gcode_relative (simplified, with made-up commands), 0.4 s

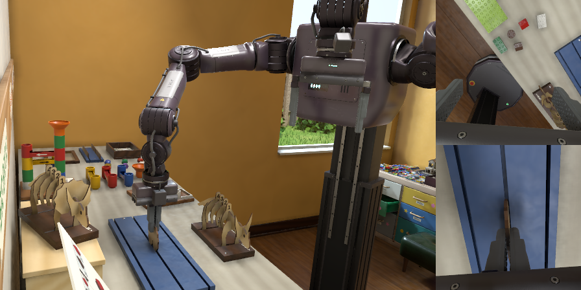R 518 -258 70, 0 -1 -100, -95 32 0, 3. L 442 158 413, -1 0 -100, 50 -87 -1, 110. Camera 1110 506 512, -71 -67 -21, -69 72 7

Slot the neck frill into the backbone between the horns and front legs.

T1 G91 G1 X-10.4 Y8.8 Z31.2 A0.1 B0.0 C11.3 S0.5
